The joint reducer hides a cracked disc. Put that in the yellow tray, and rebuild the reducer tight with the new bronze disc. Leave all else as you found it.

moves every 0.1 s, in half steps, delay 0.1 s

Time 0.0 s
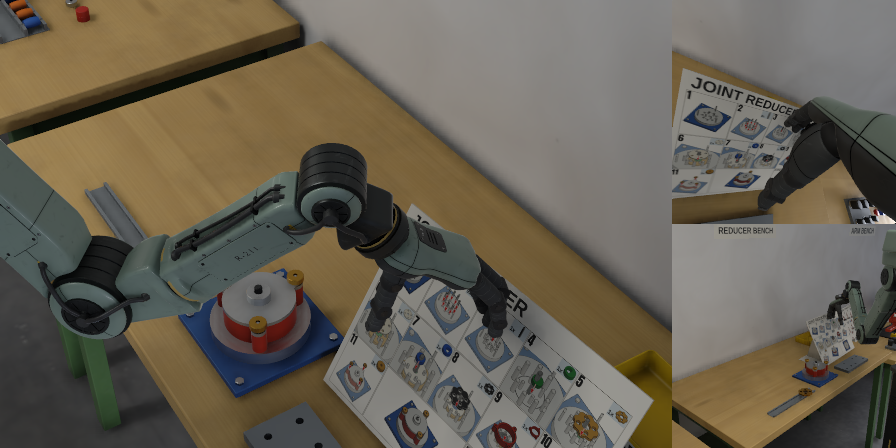C540 R525720470500600500599500514115t519487648i527625649m505626650r484626645e426711473

hold
B498500496
B491500486
B483500472
R493496496 B476501460
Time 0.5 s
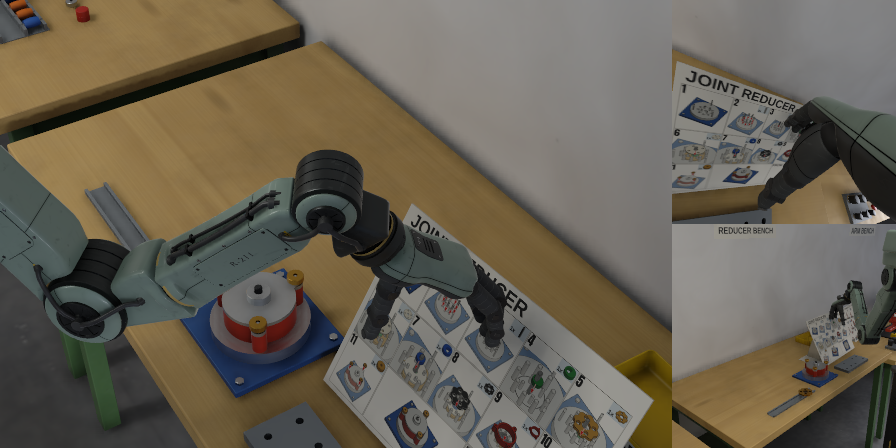C540 R523721465500600500599500512115t519487648i527625649m505626650r484626645e424711472

B470501451
B466502447
R500500500 B465502444
B467502446
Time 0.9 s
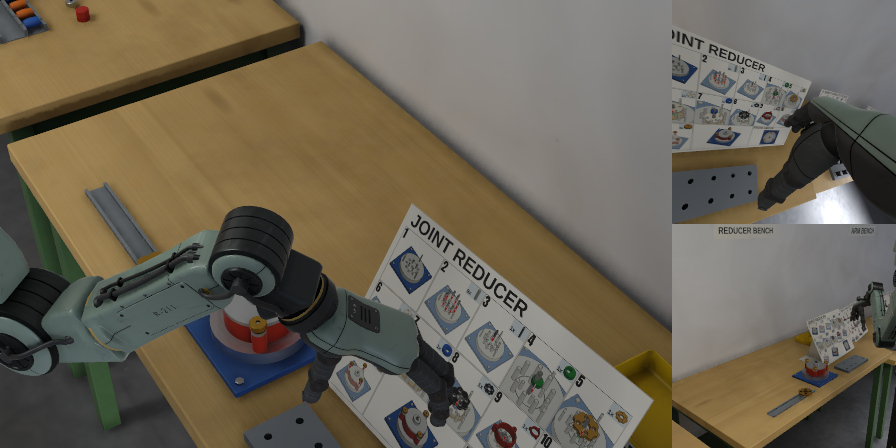C540 R503720436500600500600500496115t519487648i527625649m505626650r484626645e409711460

B470501452
B475501461
B482501471
B490500485
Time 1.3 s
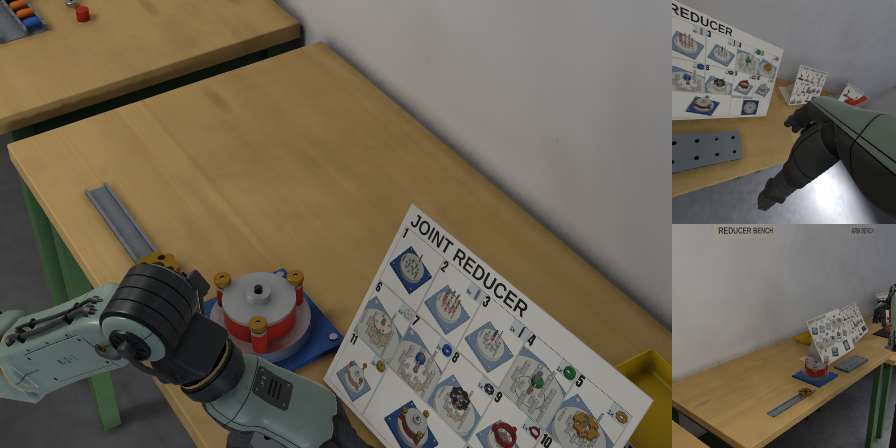C540 R483720413500600500598500482115t519487648i527625649m505626650r484626645e392711449

R506502504
hold
hold
hold
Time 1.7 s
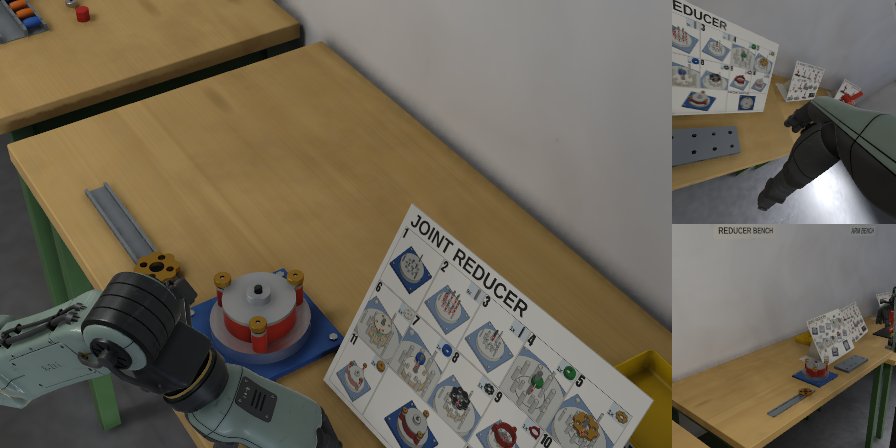C540 R481721412500600500598500481115t519487648i527625649m505626650r484626645e388711448

hold
hold
hold
hold
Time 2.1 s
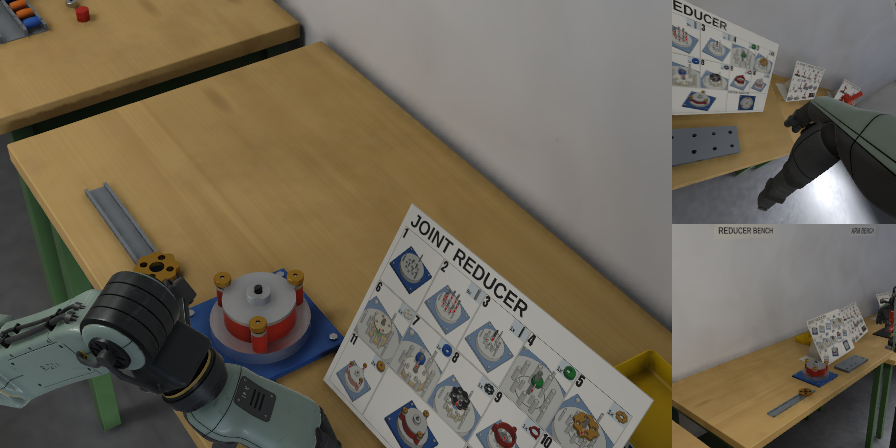C540 R481720412500600500598500481115t519487648i527625649m505626650r484626645e388711448

R498504510500498500500
R494506522500496500500
R492512542500490500500
R489518562500486500500
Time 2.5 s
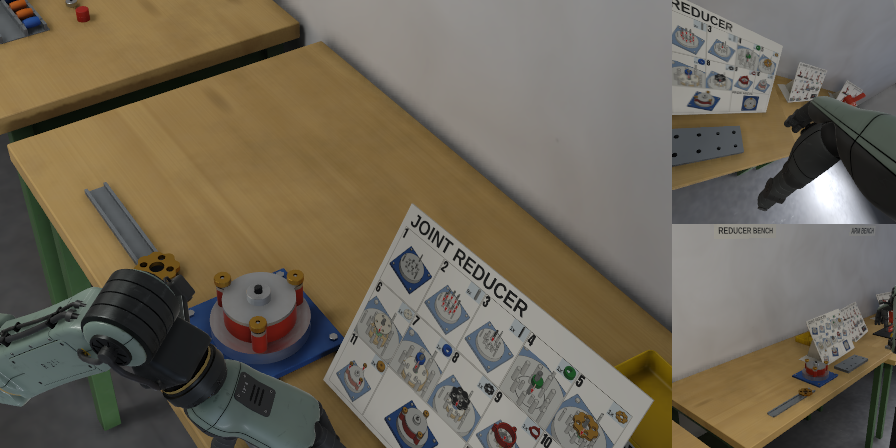C540 R480721415500600500599500483115t519487648i527625649m505626650r484626645e388712449

R485528582500482500500
R481534600500478500500
R479536610500474500500
R479536614502474500500
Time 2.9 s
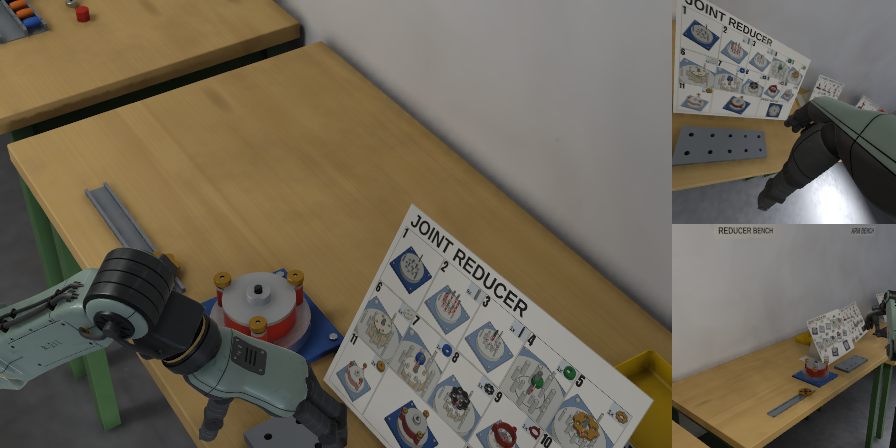C540 R477728435500600499600500498115t519487648i527625649m505626650r484626645e382718457

R479536614502474502500
R479538614502474502500
R479538616502474500500
R477538616502472500500
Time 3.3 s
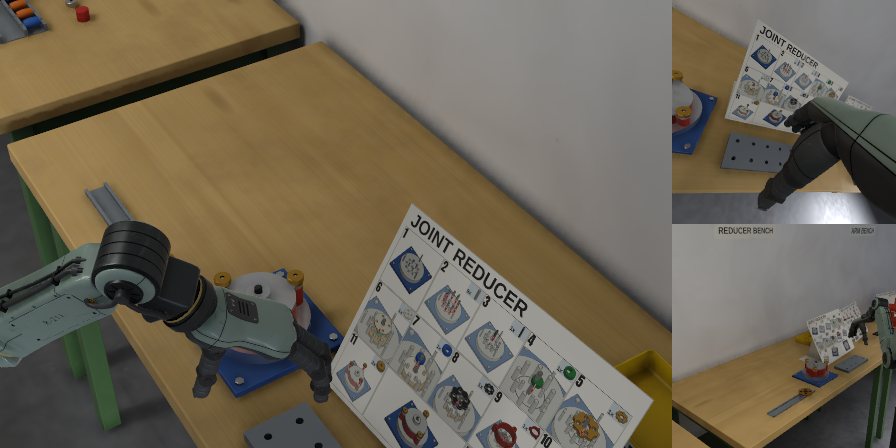C540 R472736461500600499598500519115t519487648i527625649m505626650r484626645e373723467

R477538614502472500500
R479538614502474500500
R481536610500476500500
R481534604500476500500
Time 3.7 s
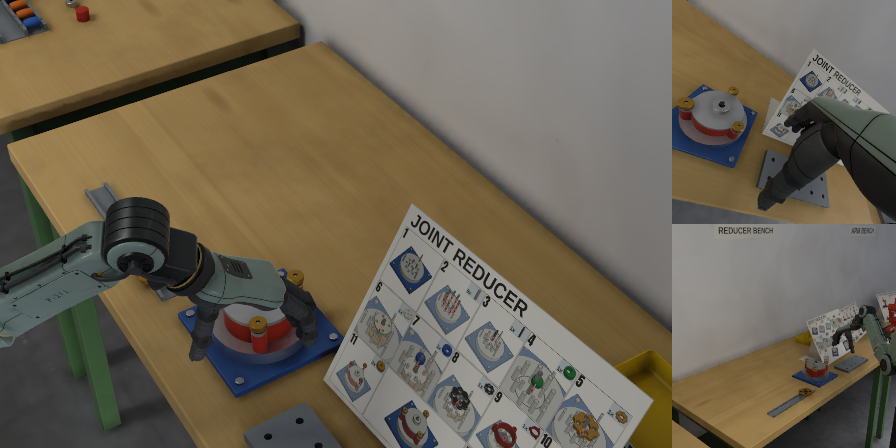C540 R467745486500600499592500539115t519487648i527625649m505626650r484626645e366727475

R483530588502480500500
R487524568502484500500
R492514546502490500500
R496508526502494500500
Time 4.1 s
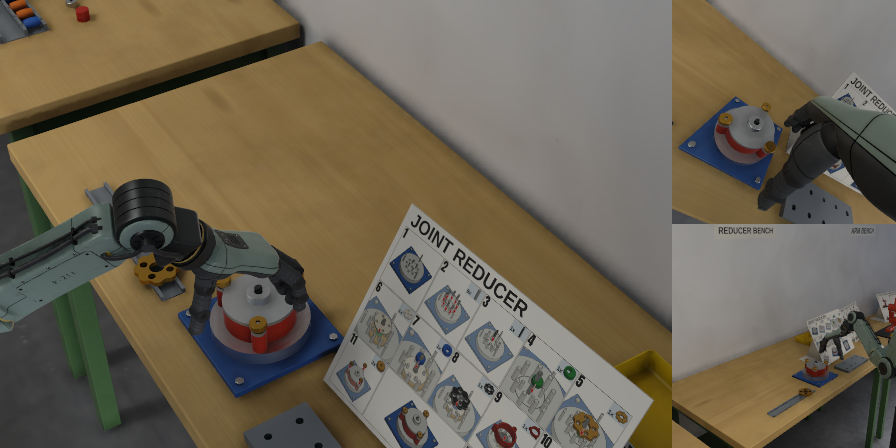C540 R464751504500600499586500551115t519487648i527625649m505626650r484626645e362728479

R498504510
hold
R500500500
R500500500
hold
Rt521510503i501508497m500504500r500501500
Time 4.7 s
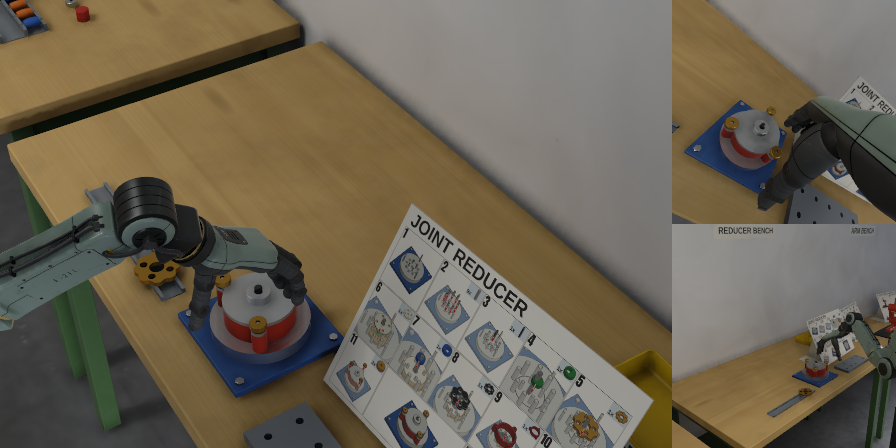C540 R463751507500600500585500553115t519487648i527625649m505626650r484626645e361728480

Rt557545496i503524488m500520497r499509497
Rt570581475i505537476m500536489r497526489
Rt542602452i506535473m501545477r496531484
Rt492592447i504521481m501530482r496528482
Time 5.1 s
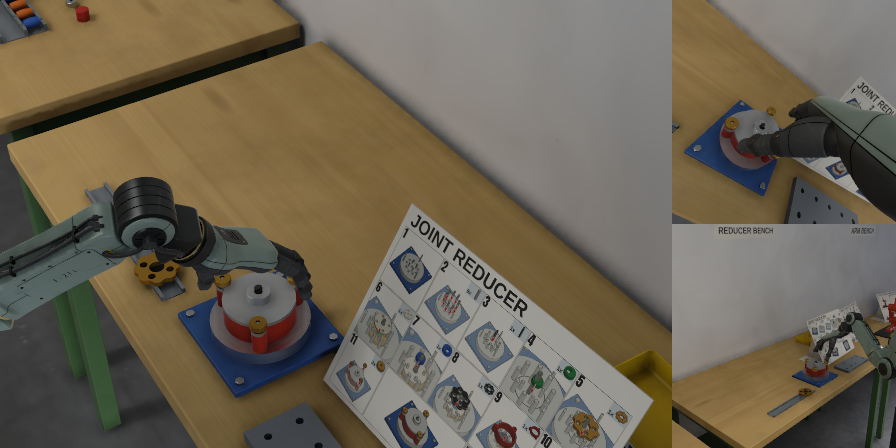C540 R463751507500600500585500553087t591549634i531654634m505656643r482645638e361728480

Rt473556466m500515488r497521483
Rt484520488i501505495m500508493r498509492
Rt498499502i497495504m500496504r499500500
Rt497483512i489460526m499450524r501468520
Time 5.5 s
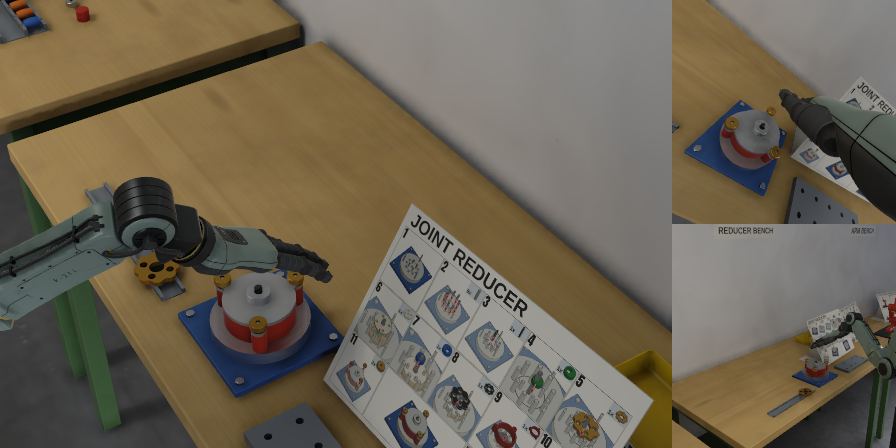C540 R463751507500600500585500553035t574620592i534667622m506681625r478669621e361728480

Rt485468514i489419530m500393508r504416517
Rt471455507i495408515m502389461r508390474
Rt462453493i500439501m503434441r507420443
Rt473467491i501474496m502480459r504469447
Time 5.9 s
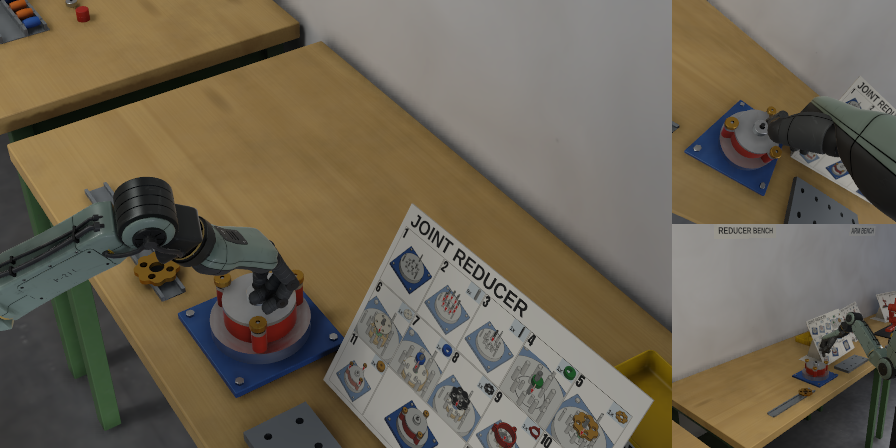C540 R463751507500600500585500553000t550581606i522575653m507560615r484561620e361728480

Rt485481496i500495499
Rt492496495i500496499r500500492
R500502500t497499497i500495499m500500499
R496510502
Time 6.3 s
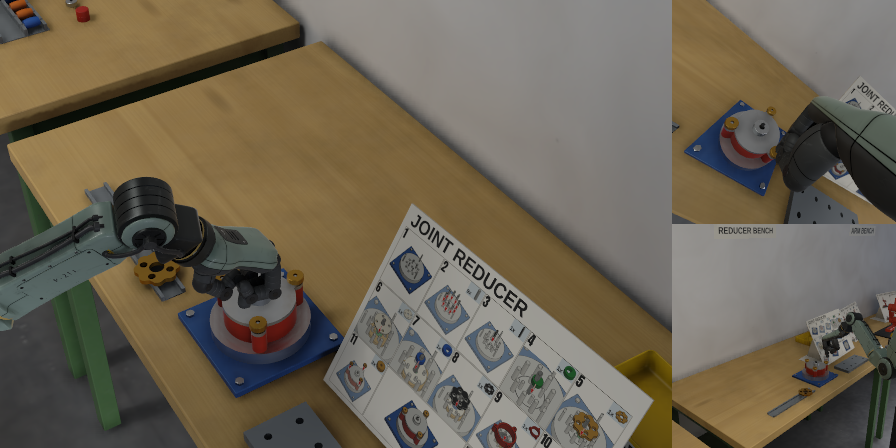C540 R463751507500600500585500553000t529554599i522562650m508552590r486548581e361728480

R490522504t498499498r500500499
R488530504i500499500
R490534504
R494532502
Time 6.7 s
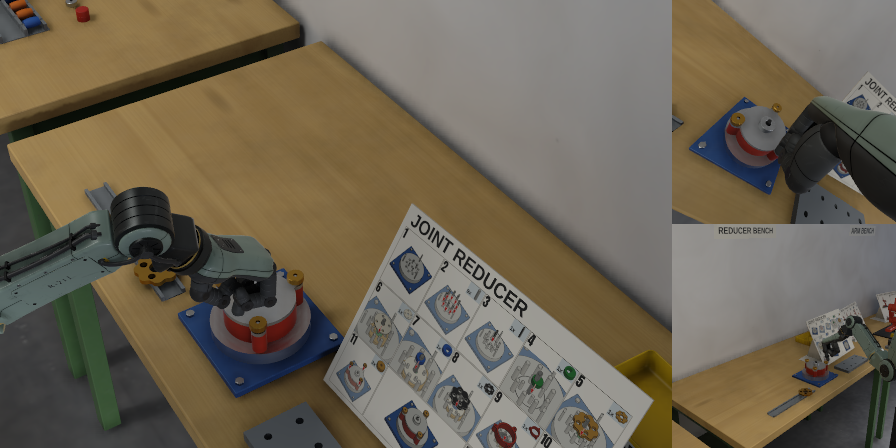C540 R461757507500600500585500553000t527553596i523558649m508552590r486548580e358729480

R498526498
R510516484
R522510470
R540504472
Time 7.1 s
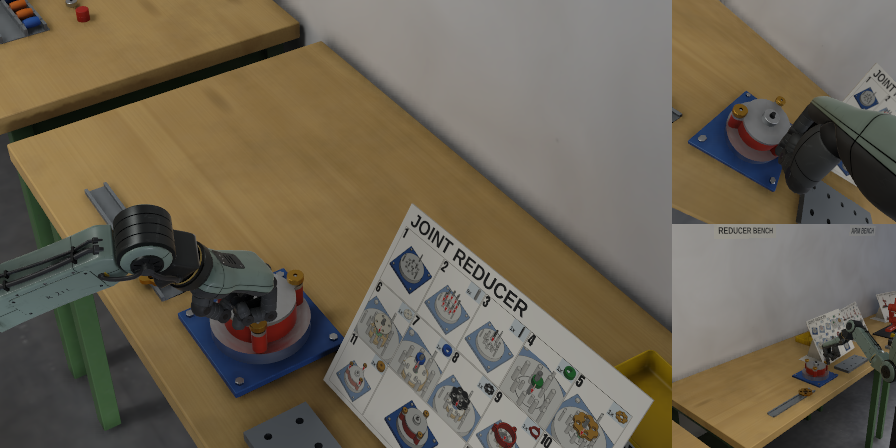C540 R462762505500600500585500553000t527553596i523558649m508552590r486548580e356729479

R552500482
R550500508
R538500534
R510500550i499505502
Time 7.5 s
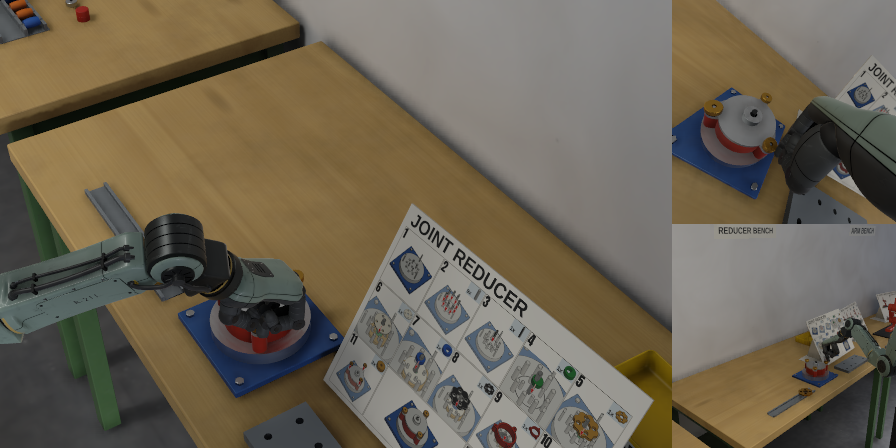C540 R472762504500600500585500553000t527553597i524555648m508552590r486548580e365727479

R478500550
R456498524
R448498492
R464500464
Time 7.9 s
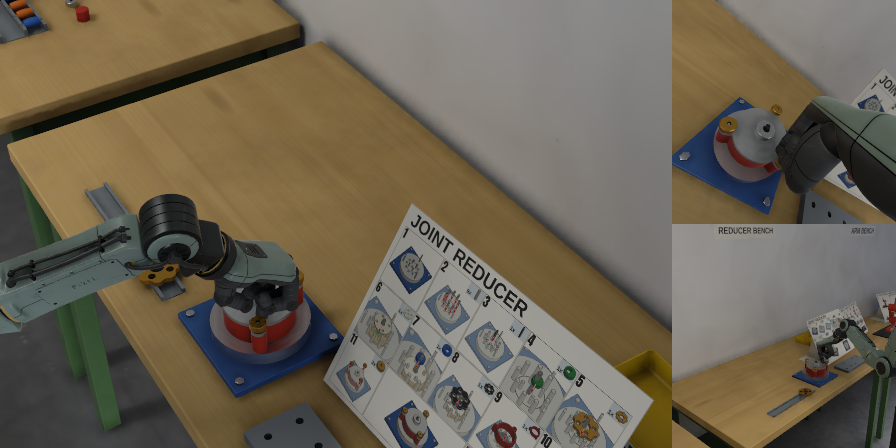C540 R468762511500600499585500553000t527553596i522562650m508552590r486548580e363727481

R491502448i501496499
R527500450i500497499
R550500469
R552500505
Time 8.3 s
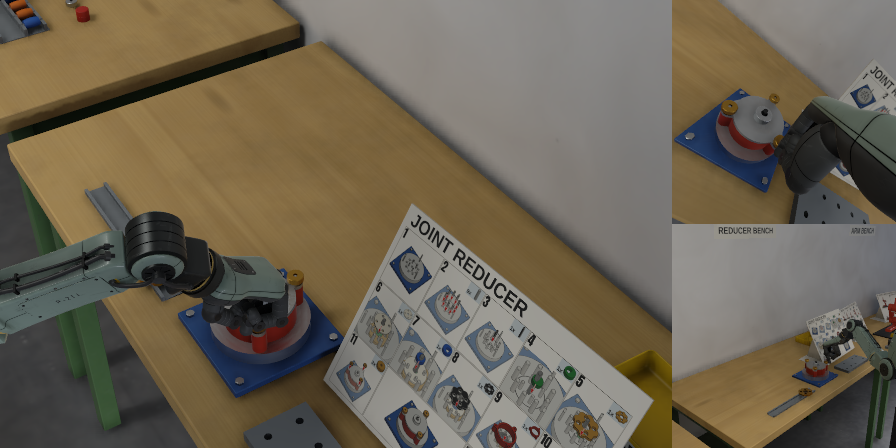C540 R467762503500600500585500553000t527552597i524553647m508552590r486548580e360728479

R538500538
R506498550
R474498546i500501500
R454498518
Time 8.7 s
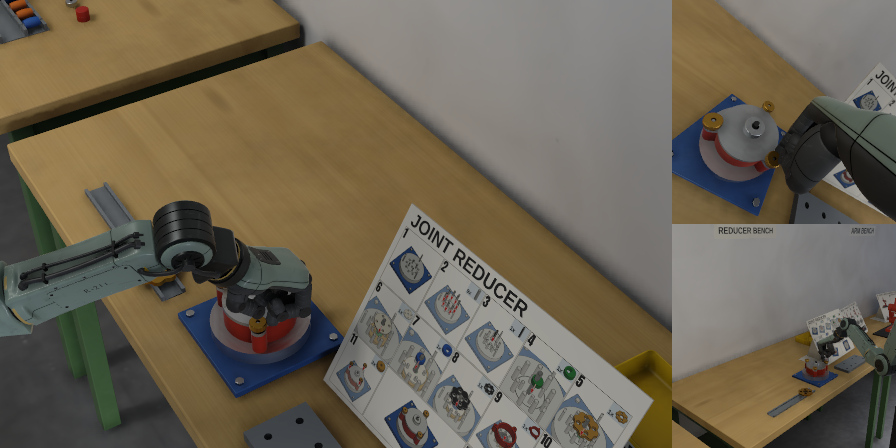C540 R472762510500600499585500553000t527553596i523559649m508552590r486548580e367726481

R452498488
R470500464
R495502448i500493498
R529502448i500493498
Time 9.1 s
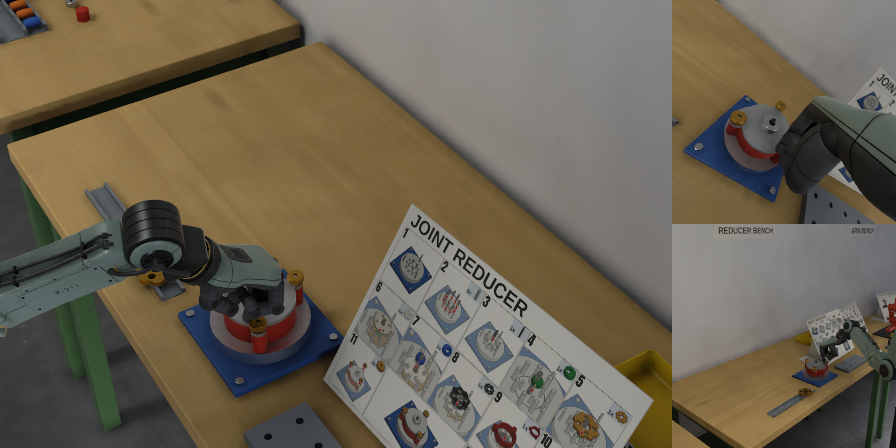C540 R464762509500600501584500554000t527553596i524563650m508552590r486548580e359728480

R555500459i499500500
R554500501i499504501
R538500538i498505502
R504498552i500499500
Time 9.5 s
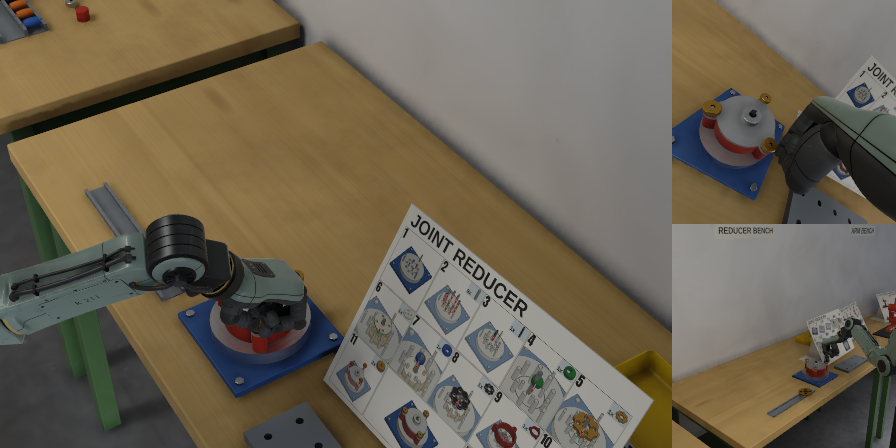C540 R473762504500600500585500553000t527553596i523556648m508552590r486548580e366727479

R472496546i500499500
R454498516i500499500
R452500482
R472502458
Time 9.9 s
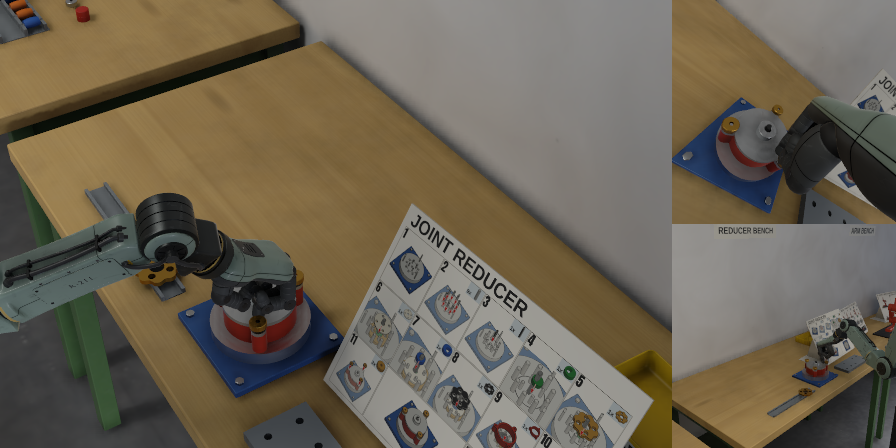C540 R467762511500600500585500553000t527553596i523560650m508552590r486548580e363727481

R499502446i500497499
R532498456
R550498481i499502501
R550498512
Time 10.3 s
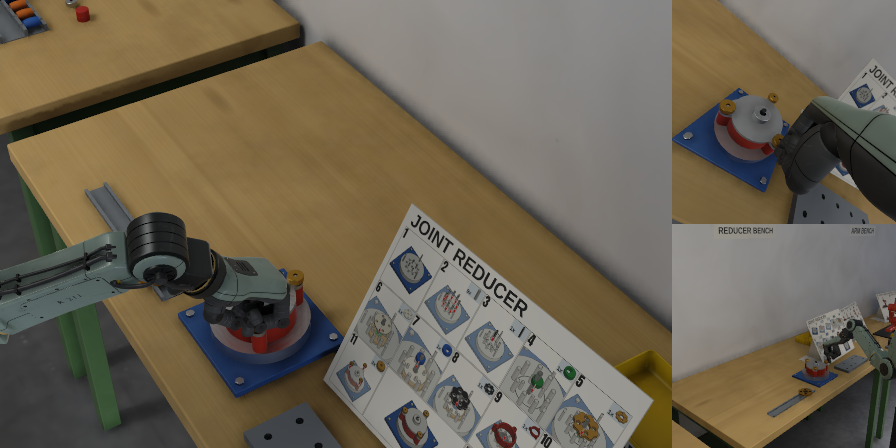C540 R468762502500600500585500553000t527552597i524553647m508552590r486548580e361728479

R536500540i499506502
R502500550i499505502
R470498542i499502501
R454498514i499500500
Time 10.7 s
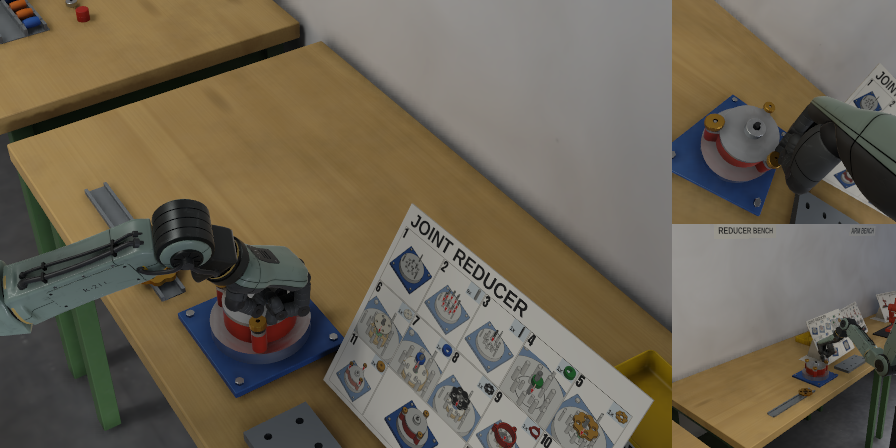C540 R472762510500600499585500553000t527553596i523560650m508552590r486548580e367726481

R454498484
R474502458i500497499
R501502446
R535502448
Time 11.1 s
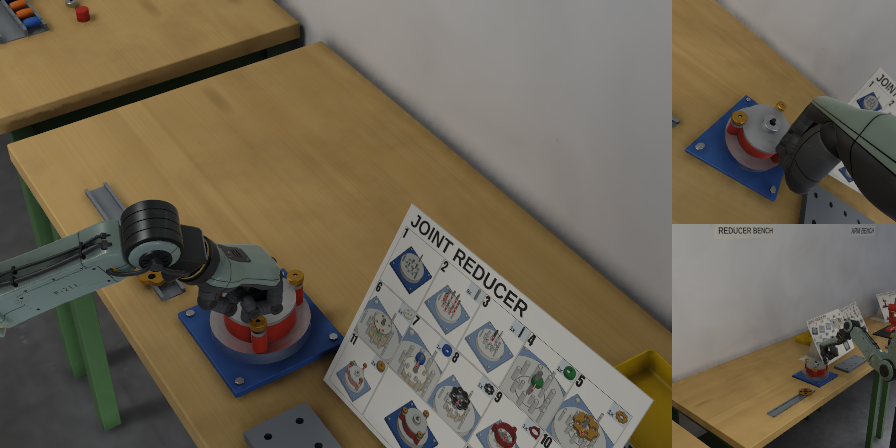C540 R463761508500600500584500554000t527553596i523558649m508552590r486548580e359728480

R556500475i499502500
R552500511
R532500544i498506502
R498498552i498506502
